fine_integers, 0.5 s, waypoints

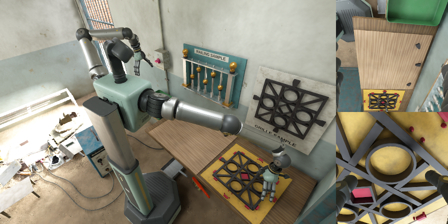R 272 -772 59, -11 16 -98, -86 -52 1, 88, tips 0 -55 145, 23 93 137, 0 51 147, -23 94 136. L 444 244 488, 5 -17 -98, 98 -17 8, 126, tips 0 76 145, 23 -74 147, 0 -74 147, -23 -74 147. Base. Camera -403 -732 1058, 57 53 -63, 61 -78 -10
27161,-77227,5862,-26505,14962,2673,8816,0,-5500,14515,2303,9298,13659,0,5086,14669,-2303,9395,13562,44402,24372,48812,22816,19054,-1088,12610,0,7574,14486,2303,-7403,14656,0,-7403,14656,-2303,-7403,14656,0,0,0

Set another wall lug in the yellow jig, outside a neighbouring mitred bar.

27577,-76186,6296,-26525,14988,2656,10874,0,-6666,14521,2303,10291,12953,0,6327,14678,-2303,10289,12929,44383,24441,48806,22812,19052,-1095,12610,0,7574,14486,2303,-7403,14656,0,-7403,14656,-2303,-7403,14656,0,10,0
